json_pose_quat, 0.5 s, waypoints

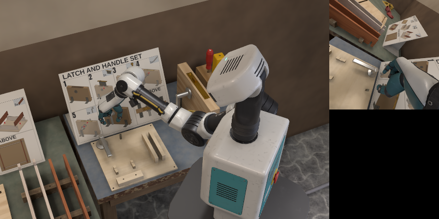R 578 -276 122, 0 -6 -100, 77 64 -4, 23, tips 15 20 125, 15 74 126, 6 44 74, -10 40 66, -21 39 60. Base. Camera -185 806 1498, 31 -63 -71, -90 -44 0
{"arm": {"position": [0.578, -0.276, 0.122], "rotation": [0.013, 0.423, 0.906, -0.027], "gripper": 0.023, "thumb": [0.015, 0.020, 0.125], "index": [0.015, 0.074, 0.126], "middle": [0.006, 0.044, 0.074], "ring": [-0.010, 0.040, 0.066], "little": [-0.021, 0.039, 0.060]}, "base": [0.000, 0.000, 0.000]}

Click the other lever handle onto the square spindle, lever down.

{"arm": {"position": [0.611, -0.235, 0.092], "rotation": [0.000, 0.345, 0.939, 0.001]}, "base": [0.000, 0.000, -0.001]}
